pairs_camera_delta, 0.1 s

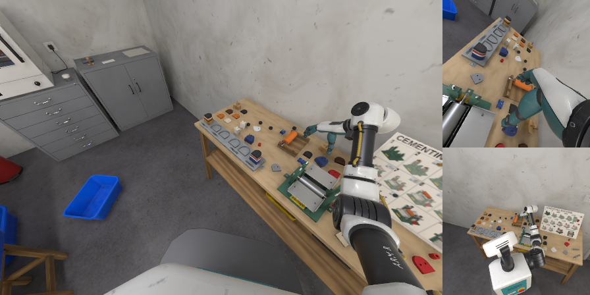R 428 -18 664, 1 65 76, -57 -62 54, 96, tips 15 -12 123, 21 106 124, 4 106 125, -12 107 122, -29 105 102. Base. Camera 687, -1 -65 -76

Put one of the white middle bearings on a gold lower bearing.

position x=+0 y=+0 z=+1 rotation rx=-0.1 ry=+0.0 rz=+0.0 thumb thumb_x=+0 thumb_y=+0 thumb_z=+0 index index_x=+0 index_y=+1 index_z=+0 middle middle_x=+0 middle_y=+1 middle_z=+0 ring ring_x=+0 ring_y=+0 ring_z=+0 | base forward=+34 left=+40 turn_left=-1.9
